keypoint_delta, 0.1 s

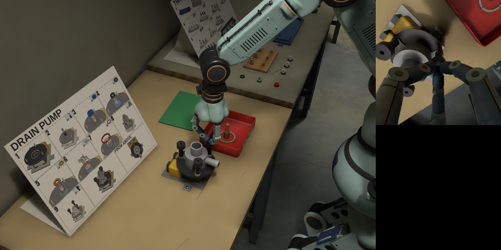R 70 846 923, 0 100 0, 99 0 -16, 6, tips 0 -12 147, 9 5 146, -10 5 146. Base. Camera 976, 0 65 76, 100 -1 0

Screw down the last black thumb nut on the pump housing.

R500511500497501504504501497t500500500i500500500m500500500 B500500500
